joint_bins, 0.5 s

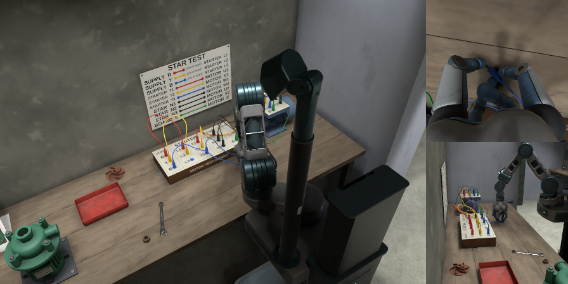R joints -47 70 32 122 5 27 -79, 461 -31 777, -5 -7 -100, 59 81 -8, 1, tips 0 -44 159, 17 0 157, 0 -24 98, -13 0 156. Torso joints 564. Base. Camera -532 624 2006, 67 -32 -67, -49 -87 -7

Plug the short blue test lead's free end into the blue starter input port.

128 128 128 128 128 128 128 0 128 135 127 124 128 128 128 128 128 137 128 121 128 128 128 128
